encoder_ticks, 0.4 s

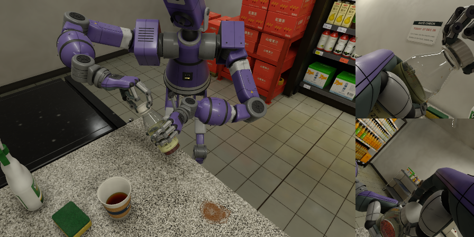R joints -11 120 39 101 6 42 84, 522 -147 213, 28 52 -81, 12 81 57, 34, tips 15 22 124, 24 70 125, 6 71 125, -10 43 56. L joints 82 22 -74 113 -33 -57 134, 563 -119 123, 56 -79 -25, -76 -37 -53, 45, tips 19 -26 121, 22 -104 125, 4 -68 123, -15 -70 120. Torso joints 376. Camera 1120 -15 658, -77 -2 -64, -4 100 1
1920,3416,2495,3198,2113,2530,3008,34,15,22,124,24,70,125,6,71,125,-10,43,56,2982,2295,1203,3329,1668,1396,3575,45,19,-26,121,22,-104,125,4,-68,123,-15,-70,120,376

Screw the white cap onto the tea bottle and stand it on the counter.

2186,3467,2245,3455,2268,2040,3412,19,20,61,108,21,50,119,5,51,117,-10,43,55,2982,2296,1202,3332,1664,1396,3573,30,21,-64,104,22,-93,128,5,-56,117,-13,-58,116,376
